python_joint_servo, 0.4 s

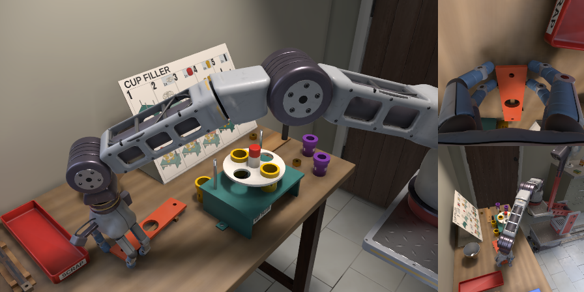R joints -52 66 49 -6 70 45, 775 561 20, 3 -14 -99, 99 15 1, 56, tips 19 -36 146, 18 37 146, -18 37 146, -18 -36 146. Torso joints 374. Base. Camera 236 836 657, 57 -61 -55, -74 -68 -1
arm.servo_j([-0.899, 1.148, 0.858, -0.113, 1.229, 0.791])
arm.gripper.move(0.056)
arm.move_thumb(0.019, -0.036, 0.146)
arm.move_index(0.018, 0.037, 0.146)
arm.move_middle(-0.018, 0.037, 0.146)
arm.move_ring(-0.018, -0.036, 0.146)
torso.move(0.374)
base.move(0.000, 0.000, 0.000)

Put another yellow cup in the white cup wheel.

arm.servo_j([-0.875, 1.072, 0.903, -0.077, 1.265, 1.003])
arm.gripper.move(0.057)
